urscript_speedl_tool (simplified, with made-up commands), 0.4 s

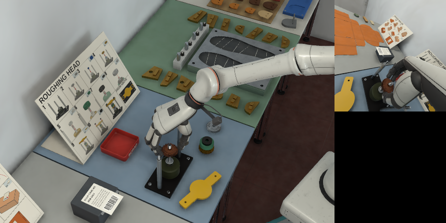R 10 1204 948, 0 100 0, -97 0 -23, 50, tips 21 32 176, 33 104 178, 9 103 178, -14 60 80, -31 59 72. Base. Camera 1350, 0 73 68, 100 0 0

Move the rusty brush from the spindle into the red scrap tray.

speedl(in_tool([-0.031, 0.028, -0.118, -0.01, -0.01, -0.02]), a=5)
rq_move(189)
set_thumb([0.000, 0.000, 0.000])
set_index([0.000, 0.000, 0.000])
set_middle([0.000, 0.000, 0.000])
set_ring([0.000, 0.000, 0.000])
set_little([0.000, 0.000, 0.000])
set_base([0.000, 0.000, 0.000])
